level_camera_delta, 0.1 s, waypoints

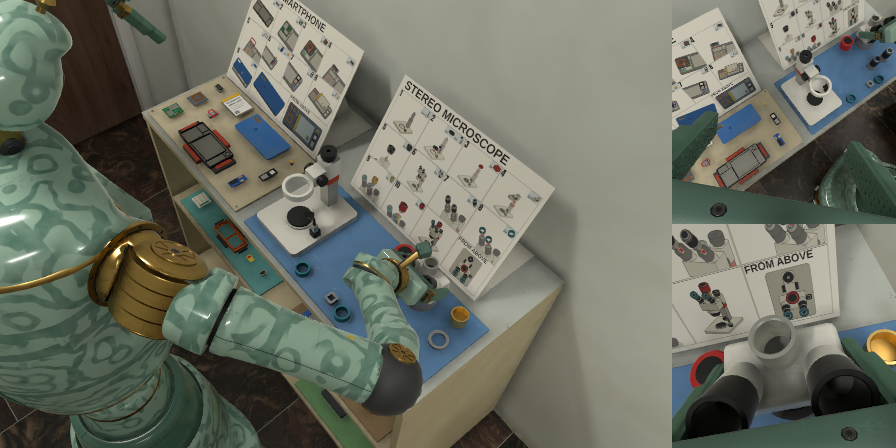R 180 1046 666, 58 67 45, 62 0 -79, 94. L -303 643 966, 60 80 4, -13 14 -98, 110. Base. Camera 1139, 0 80 61, 100 0 0

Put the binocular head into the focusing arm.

R498471499500501501490 L499500500500500500500 B500500500
